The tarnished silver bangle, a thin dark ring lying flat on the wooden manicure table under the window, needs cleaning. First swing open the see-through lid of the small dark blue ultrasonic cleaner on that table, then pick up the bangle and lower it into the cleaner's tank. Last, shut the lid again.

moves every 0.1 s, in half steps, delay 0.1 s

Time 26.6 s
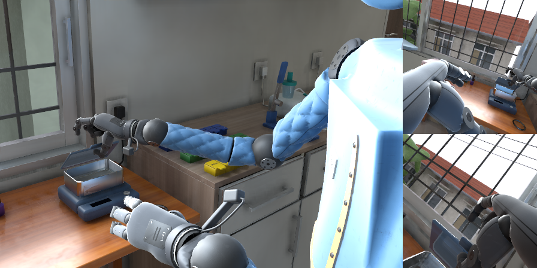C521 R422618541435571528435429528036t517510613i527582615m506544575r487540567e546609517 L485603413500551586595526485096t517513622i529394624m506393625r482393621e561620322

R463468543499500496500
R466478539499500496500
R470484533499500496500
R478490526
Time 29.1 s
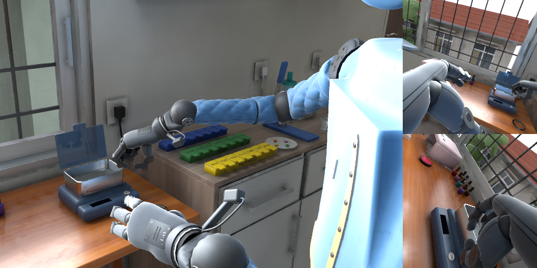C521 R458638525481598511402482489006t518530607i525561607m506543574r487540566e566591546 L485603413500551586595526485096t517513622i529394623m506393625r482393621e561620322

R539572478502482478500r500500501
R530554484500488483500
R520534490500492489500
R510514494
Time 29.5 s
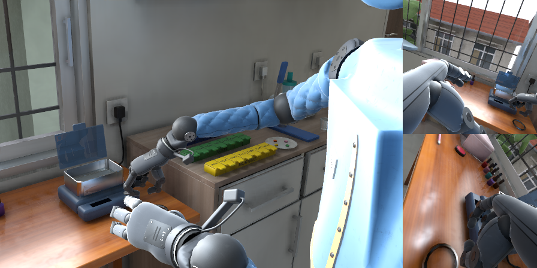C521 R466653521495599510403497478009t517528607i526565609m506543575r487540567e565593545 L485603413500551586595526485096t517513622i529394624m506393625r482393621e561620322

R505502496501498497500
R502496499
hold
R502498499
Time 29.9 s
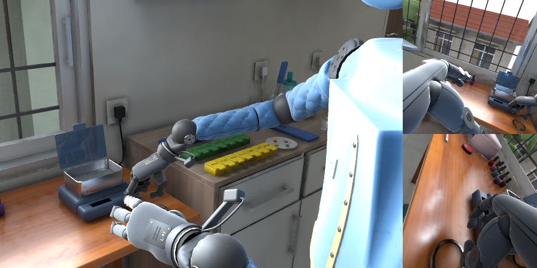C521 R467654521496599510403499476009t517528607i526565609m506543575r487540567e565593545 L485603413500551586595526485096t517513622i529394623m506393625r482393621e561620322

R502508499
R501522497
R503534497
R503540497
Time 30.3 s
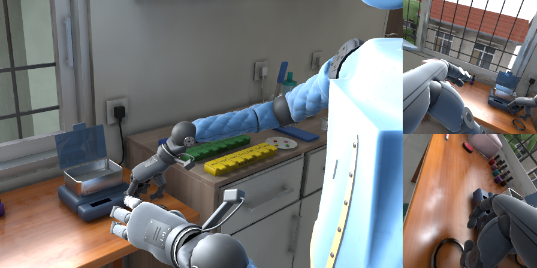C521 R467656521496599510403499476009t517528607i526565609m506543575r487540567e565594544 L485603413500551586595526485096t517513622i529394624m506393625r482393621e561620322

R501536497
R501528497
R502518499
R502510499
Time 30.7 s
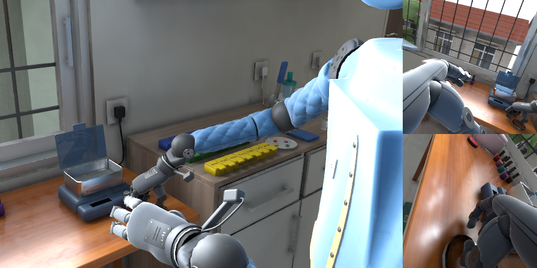C521 R467665520497599510403499476009t517528607i526565609m506543575r487540567e564598541 L485603413500551586595526485096t517513622i529394624m506393625r482393621e561620322

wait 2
Ri500500501
hold
Rt501504501i500496501
R502500499i499495500
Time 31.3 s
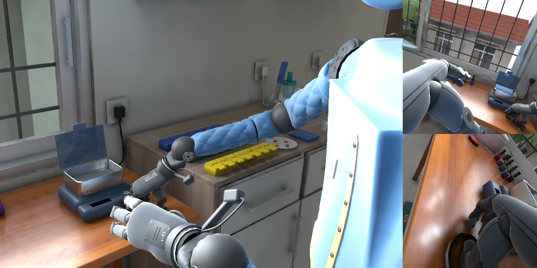C521 R467666520496599510403499476008t517529607i526564609m506543575r487540567e564598541 L485603413500551586595526485096t517513622i529394623m506393625r482393621e561620322

Rt500504500
Ri500495500
R502502499i500495500
Rt500502500
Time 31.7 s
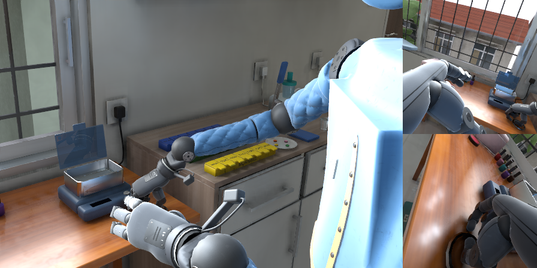C521 R467666520496599510403499476001t517533607i525557608m506543575r487540567e564598541 L485603413500551586595526485096t517513622i529394623m506393625r482393621e561620322

Rt500503500i499496500
Rt500503500i499496500
Rt500504501i499496501
Rt501502499i500498499
R504504500t502507496i500494495m500500498r500500498
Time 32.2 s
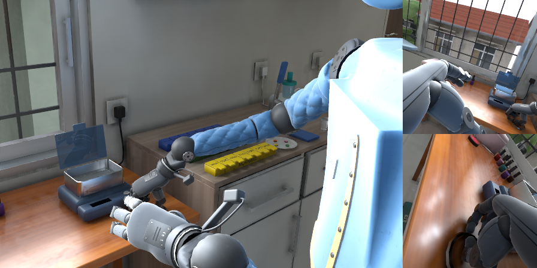C521 R466666520496599510403498476000t517534608i525554609m506543575r487540567e564598541 L485603413500551586595526485096t517513622i529394624m506393625r482393621e561620322

Rt502513493i499489492m500500497r500500497
R504502499t502514493i499488492
Ri499487492m500500497r500500497
R504502499500500500500m500500497r500500497
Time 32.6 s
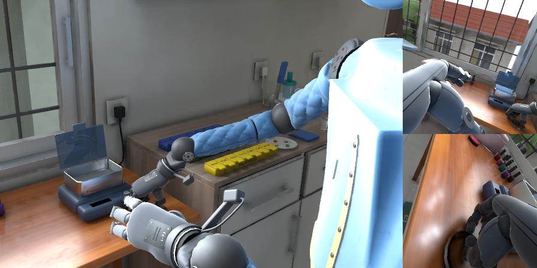C521 R467666520496599510403498476000t517536607i525554608m506543572r487540564e564598541 L485603413500551586595526485096t517513622i529394623m506393625r482393621e561620322

Rm500500497
Rm500500497r500500497
R504500499
R504496499m500500497r500500497
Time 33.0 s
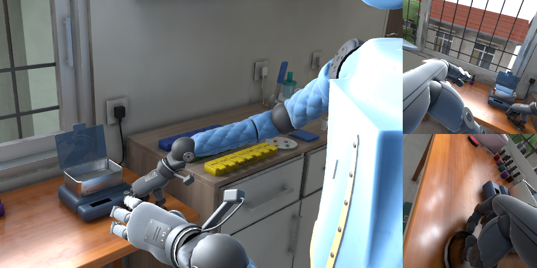C521 R467666520496599510403498476000t517536607i525554608m506543568r487540560e564598541 L485603413500551586595526485096t517513622i529394624m506393625r482393621e561620322

R504486499
R502470499t503514493m500500497r500501498
R498452501500496500500
R496436501500492500500
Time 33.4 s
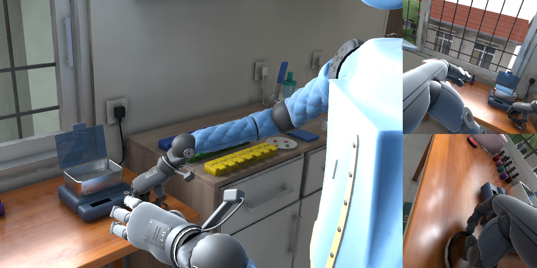C521 R467661520496599510403499475000t517536607i525554609m506544565r487541558e564596543 L485603413500551586595526485096t517513622i529394623m506393625r482393621e561620322

R493422503500490500500i499486491m500501499r500501499
R489412504500486500500
R483404507500482500500
R476400510500482500500
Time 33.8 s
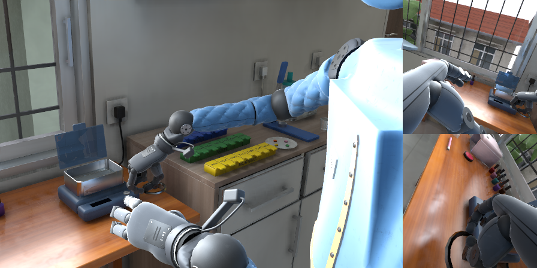C521 R464643522495599510406498465000t517536607i525554609m506544564r487542557e562588548 L485603413500551586595526485096t517513622i529394623m506393625r482393621e561620322

R468400513500482500500
R465400514500480500500
R459400516500480500500
R451404518500480500500
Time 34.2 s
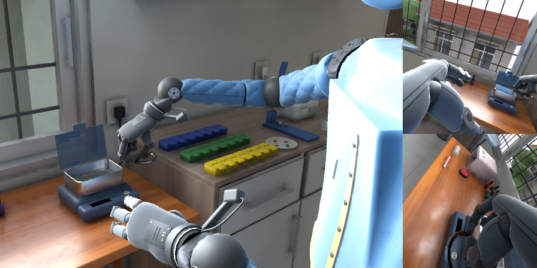C521 R456622525493599509412498452000t517536607i525554609m506544564r487542557e554581548 L485603413500551586595526485096t517513622i529394623m506393625r482393621e561620322

R444410521500480500500
R439416525502480499500
R437430525502482499500
R437446525500484500500
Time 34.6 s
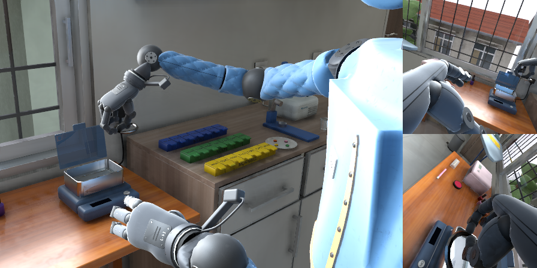C521 R442605530493599508420499439000t517536607i525554609m506544564r487542557e538573541 L485603413500551586595526485096t517513622i529394624m506393625r482393621e561620322

R446462522500486500500
R461476516503490501500
R478488509
R493494503
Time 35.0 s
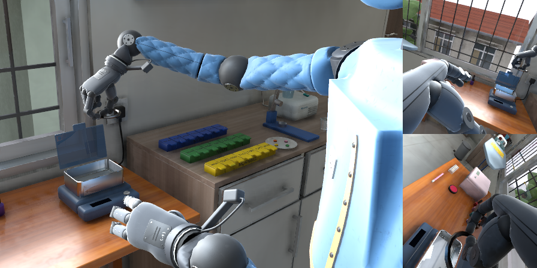C521 R433600534492599507426499433000t517536607i525554609m506544564r487542557e525564531 L485603413500551586595526485096t517513622i529394623m506393625r482393621e561620322

R500496500
hold
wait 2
R504496499500500500500
R506496500
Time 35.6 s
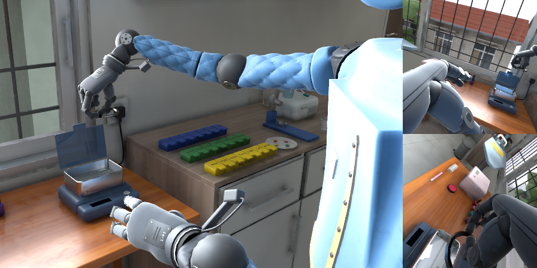C521 R432600534492599507425499433000t517536607i525554609m506544564r487542557e525564531 L485603413500551586595526485096t517513622i529394624m506393625r482393621e561620322

hold
hold
hold
R503500497 L502500499
R503510497e493516494 L502510499e495510498
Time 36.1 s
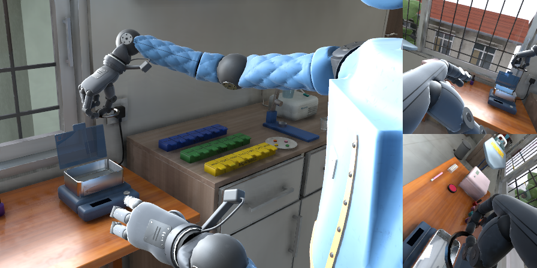C521 R433600535492599507425499433000t517536607i525554609m506544564r487542557e525564531 L485603413500551586595526485096t517513622i529394623m506393625r482393621e561620322

R501526497e489538494 L501526497e493526494
R501540497e490554496 L501538497e491538495
R501548497e490560497 L499546498e496542495
R504548499500500500500e493560499 L502550499500500500500e499542496
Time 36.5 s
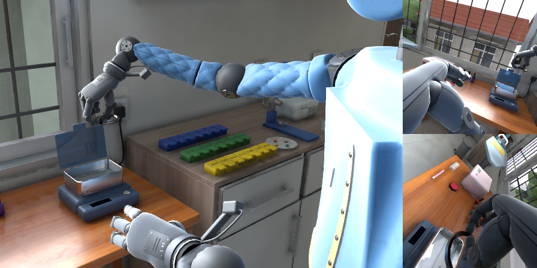C521 R432607534492599507425499433000t517536607i525554609m506544564r487542557e524576531 L484610413500551586595526485096t517513622i529394623m506393625r482393621e560627320

R504542499e492554501 L504544499e497542497
R504536499e492552501 L502538499e493542499
R504534499e492550501 L501538497e493540499
R503536497e493550503 L502536499e493540499
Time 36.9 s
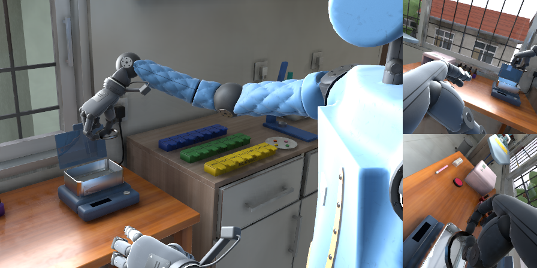C521 R432617534492599507425499433000t517536607i525554609m506544564r487542557e524588532 L484620413500551586596525485096t517513622i529394623m506393625r482393621e560636320

R504536499e493548503 L502536499e493540499
R504532499e493548503 L502534499e493540499
R504532499e490548502 L504534499e493540499
R503532497e490548502 L504534499e493542499
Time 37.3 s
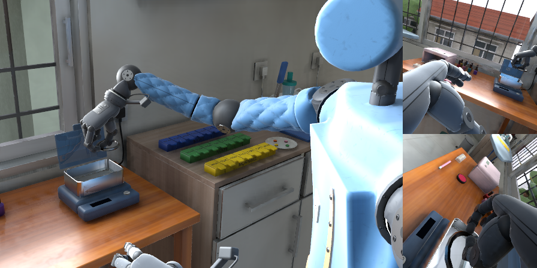C521 R433626534492599507425499433000t517536607i525554609m506544564r487542557e523600534 L484629413500551586596525485096t517513622i529394623m506393625r482393621e560645319

R503532497e491550504 L501534497e493542499
R504524499e491548504 L502528499e489542500
R504514500e491538504 L504516499e487536499
R504500499e491518499 L504504499
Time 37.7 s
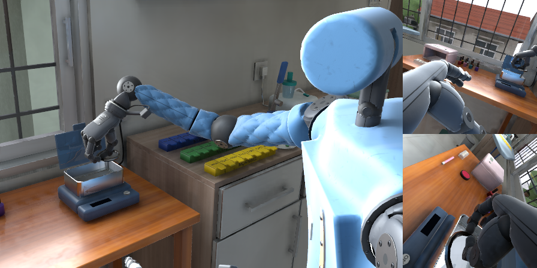C521 R433633534493599507425499433000t517536607i525554609m506544564r487542557e522610535 L485636413500551586596525485096t517513622i529394623m506393625r482393621e558653319

hold
hold
hold
hold
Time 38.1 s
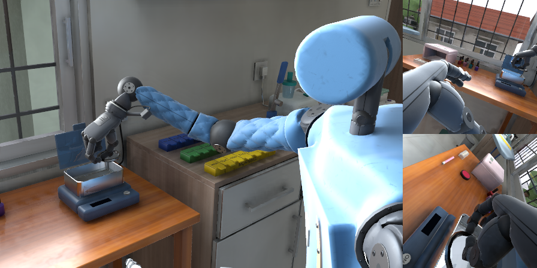C521 R433632534492599507425499433000t517536607i525554609m506544564r487542557e522611535 L485636413500551586595526485096t517513622i529394623m506393625r482393621e558654319

R495502504500496500500
R486506508500492500500
R475512512500488500500
R471518514501484502500
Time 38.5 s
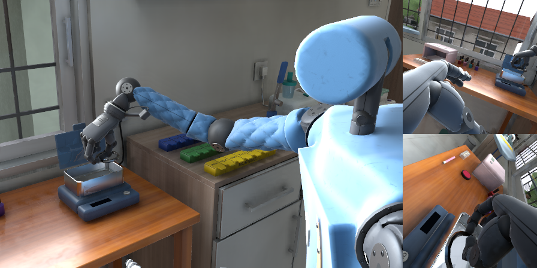C521 R430634536492599507428499430000t517536607i525554609m506544564r487542557e518607533 L485636413500551586596525485096t517513622i529394623m506393625r482393621e558654319

R482528509501488502500
R493536503
R500540500
R502540499
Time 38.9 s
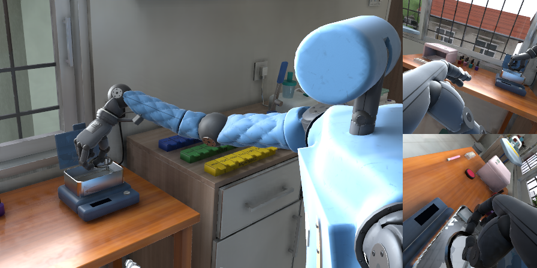C521 R426641538491599506433498426000t517536607i525554609m506544564r487542557e514605529 L485636413500551586596525485096t517513622i529394623m506393625r482393621e558654319

R504538499
R504534499
R504530499t502513493i499486489r500501500
R503522497
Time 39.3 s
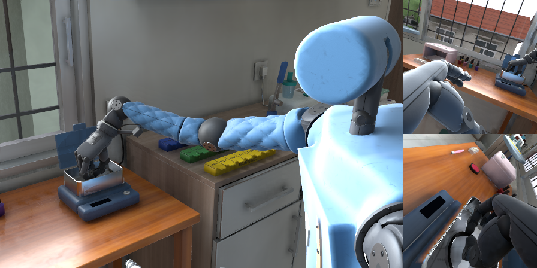C521 R426650538491599506433499426000t517536607i525554609m506544564r487542557e515608528 L485636413500551586596525485096t517513622i529394623m506393625r482393621e558654319

R503514497t503515492i499485490
R504508499
R504502499
hold
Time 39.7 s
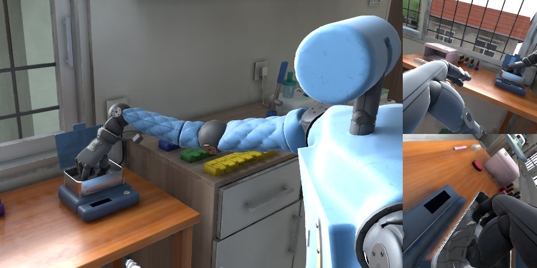C521 R426654538491599506433498426000t517536607i525554609m506544564r486543557e515609528 L485636413500551586596525485096t517513622i529394623m506393625r482393621e558654319

hold
Rt503514493i499487491
Rt502507497i500495496m500500504r500498504
Rt501499499i501505499m500499509r500497507
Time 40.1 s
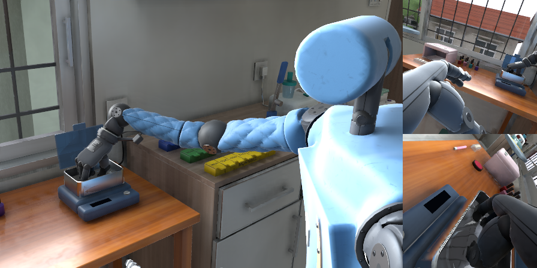C521 R426654538491599506433499426000t517536607i525553609m506544564r486543557e515609528 L485636413500551586596525485096t517513622i529394623m506393625r482393621e558654319

Rt500496500i501508500m500501508r500499506
Rt500495500i501508500m500500506r500500506
Rt500495501i501506501m500500504r500500504
Rt500498501i500504501
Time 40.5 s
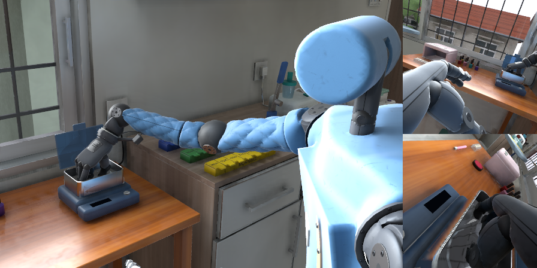C521 R426654538491599506433499426004t517532607i525561608m506544573r487541565e515609528 L485636413500551586596525485096t517513622i529394623m506393625r482393621e558654319

hold
hold
hold
R503492497
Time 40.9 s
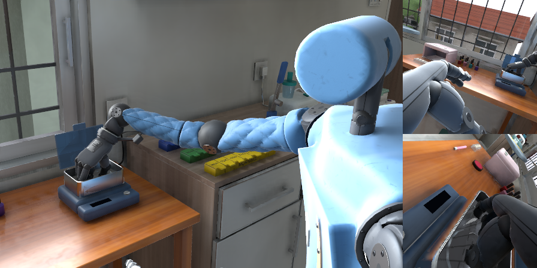C521 R426654538491599506433499426006t517531608i525563609m506544575r487540566e515609528 L485636413500551586596525485096t517513622i529394623m506393625r482393621e558654319

R503482497i500500501
R504464499i500498500
R504448499
R502434499503500501500
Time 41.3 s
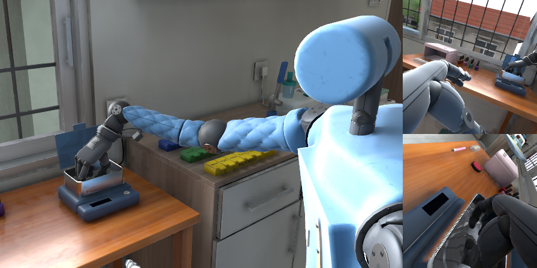C521 R426649538491599506433499426006t517531608i525563609m506544575r487540566e515607529 L485636413500551586596525485096t517513622i529394623m506393625r482393621e558654319

R503428501503500503500
R502420506510502509500
R500414511517506517500
R496414517521506520500
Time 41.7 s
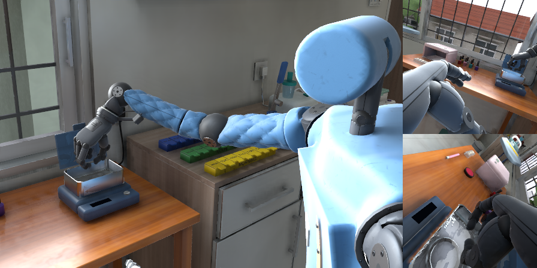C521 R426633539486598512432500426005t517531608i525562609m506544575r487540566e517605532 L485636413500551586596525485096t517513622i529394623m506393625r482393621e558654319

R490414523522506522500
R482416531522506522500
R478424537520506518500
R469442547517506517500
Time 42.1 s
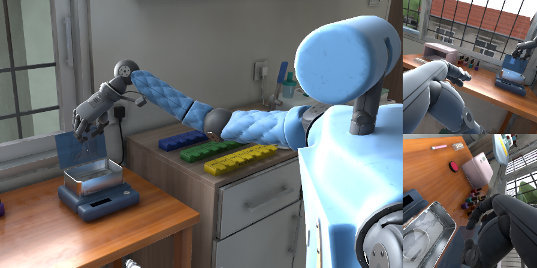C521 R422615546473592528429500430005t517531608i525562609m506544575r487540566e517599535 L485636413500551586596525485096t517513622i529394623m506393625r482393621e558654319

R461460552515504516500
R460484551512504513500
R465506542510504509500
R477528529507502506500
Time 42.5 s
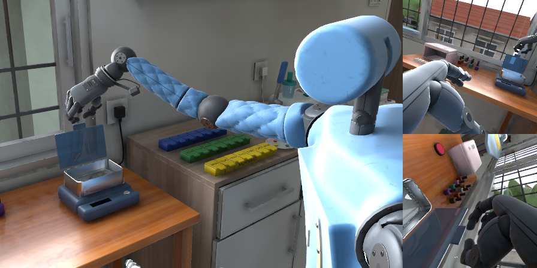C521 R413609558465586538426500433005t517531608i525562609m506544575r487540566e512590531 L485636413500551586596525485096t517513622i529394623m506393625r482393621e558654319

R488538513
R497534503503500501500
R503522497
R507510495501500502500
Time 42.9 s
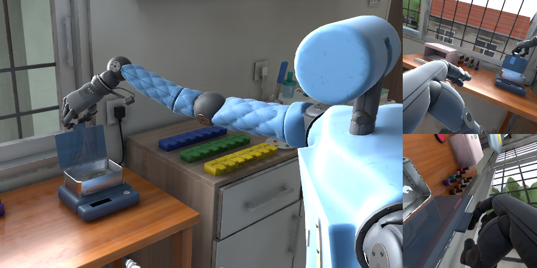C521 R410616561464584540426501433005t517531608i525562609m506544575r487540566e511591530 L485636413500551586596525485096t517513622i529394623m506393625r482393621e558654319

hold
hold
hold
hold
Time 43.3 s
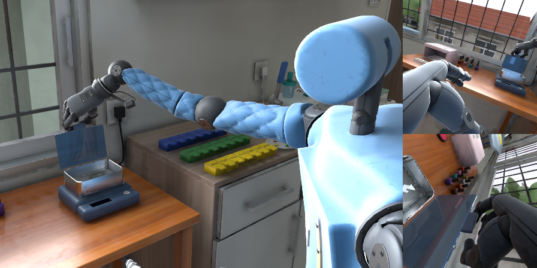C521 R411617561463584541426500433005t517531608i525562609m506544575r487540566e512593530 L485636413500551586596525485096t517513622i529394623m506393625r482393621e558654319

R503496497
hold
R503496497
hold
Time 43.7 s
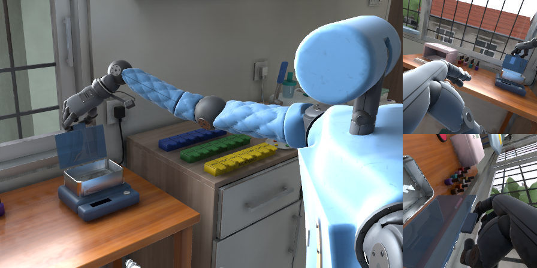C521 R410617561464584540426500433005t517531608i525562609m506544575r487540566e512592530 L485636413500551586596525485096t517513622i529394623m506393625r482393621e558654319

hold
R510494492500498500500
R517492483500496500500
R526492474499494498500
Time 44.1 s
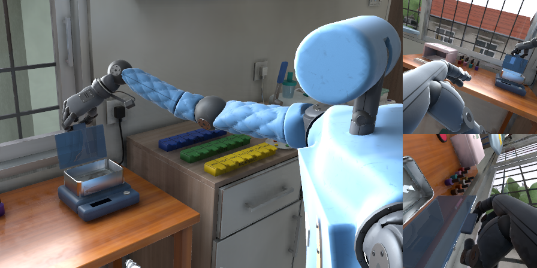C521 R411617560463584540427500432005t517531608i525562609m506544575r487540566e513595531 L485636413500551586596525485096t517513622i529394623m506393625r482393621e558654319

R534492467497490497500
R539498458496482495500
R543504452496478495500
R544514450493476494500e526528516
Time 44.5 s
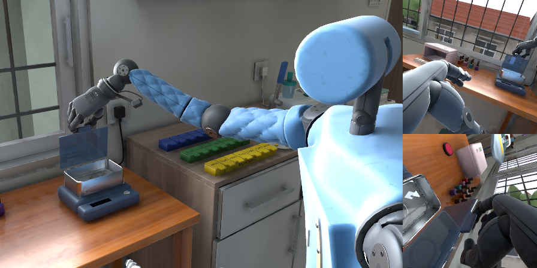C521 R418617552461585535434501425005t517531608i525562609m506544575r487540566e519602535 L485636413500551586596525485096t517513622i529394623m506393625r482393621e558654319

R543524452493474492500
R540536454494472491500
R535544458494472491500
R529548465495474493500
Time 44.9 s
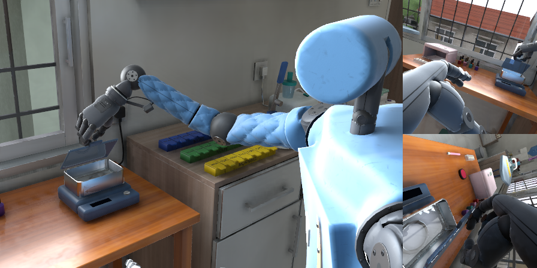C521 R427624541460589524450501414005t517531608i525562609m506544575r487540566e524609538 L485636413500551586596525485096t517513622i529394623m506393625r482393621e558654319

R524548473496474495500
R516544481499478496500
R512538487499482498500
R507530491500486500500
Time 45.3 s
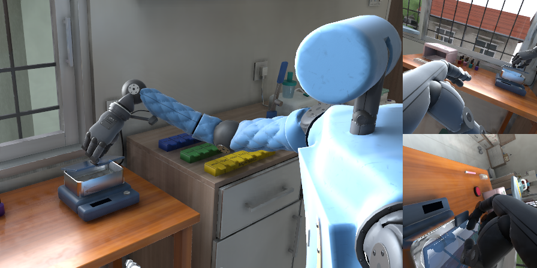C521 R431634536460590515466500406005t517531608i525562609m506544575r487540566e525613537 L485636413500551586596525485096t517513622i529394623m506393625r482393621e558654319

R504520494500492500500
R503512497500494500500
R503508497
R501504497500498500500
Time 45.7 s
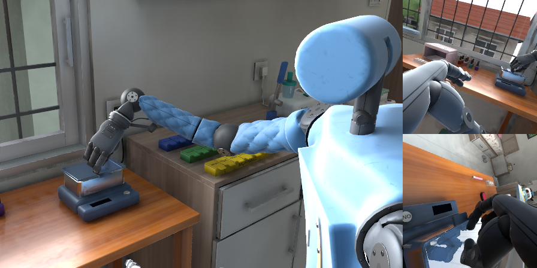C521 R431639535459590512472500404005t517531608i525562609m506544575r487540566e525614536 L485636413500551586596525485096t517513622i529394623m506393625r482393621e558654319

R502502499
hold
hold
R504494499t500494500i501507500
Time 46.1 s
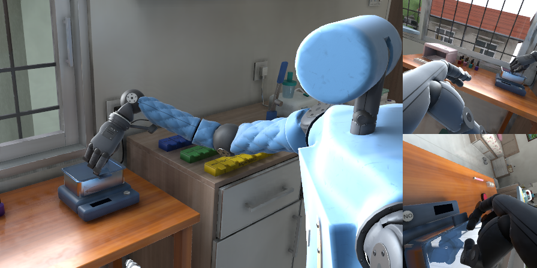C521 R431640535459590511473500404005t517531608i525561609m506544575r487540566e525614536 L485636413500551586596525485096t517513622i529394623m506393625r482393621e558654319

R507484495t500489499i501515500
R513466490500502500500t501488500i502519500
R522450485500506500500t500490500i501511500
R539442478500512500500t500494500i500503500
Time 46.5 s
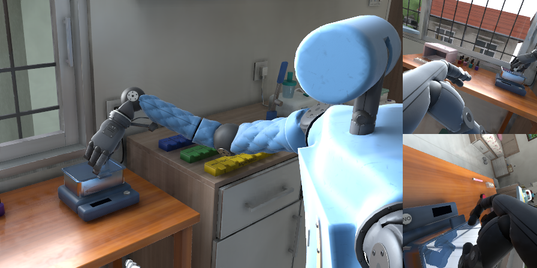C521 R433635534459591512472500404024t518520608i527577609m506544575r487540566e527614538 L485636413500551586596525485096t517513622i529394623m506393625r482393621e558654319

R551440471500518500500
R556438469500520500500t500498500
R554442468500520500500
R542456475499516498500
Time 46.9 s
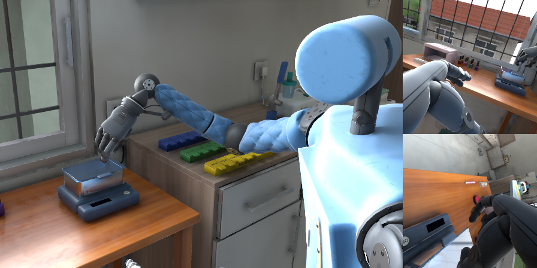C521 R443623528461590518459500409028t517516608i527578609m506544575r487540566e535615544 L485636413500551586596525485096t517513622i529394623m506393625r482393621e558654319

R528470484499510498500
R514484492
hold
hold
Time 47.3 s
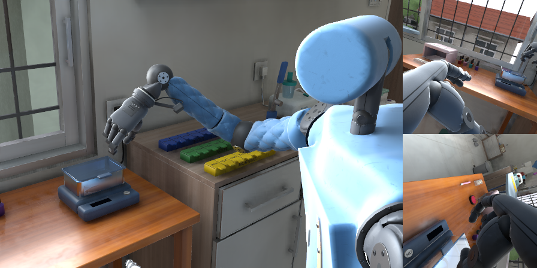C521 R448618525463591520453501412029t517515608i527578609m506544575r487540566e537615545 L485636413500551586596525485096t517513622i529394623m506393625r482393621e558654319

hold
R504496499
hold
hold
